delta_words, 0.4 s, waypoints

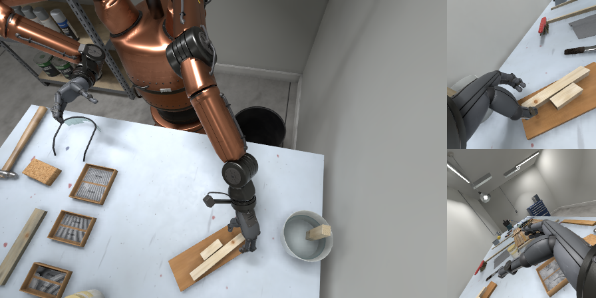R -426 489 379, 58 1 -81, -81 -12 -58, 81, tips 13 -10 103, 18 89 104, 3 90 105, -11 90 102. L 5 678 61, -33 91 -25, -58 1 81, 46, tips 12 -10 104, 20 -68 105, 6 -68 105, -8 -34 55. Camera 749, -4 89 45, 100 5 0

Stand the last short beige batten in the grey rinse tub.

R right 0 L right 4 down 32 near 1 close 12t500494500i500505500m500505500r500500499
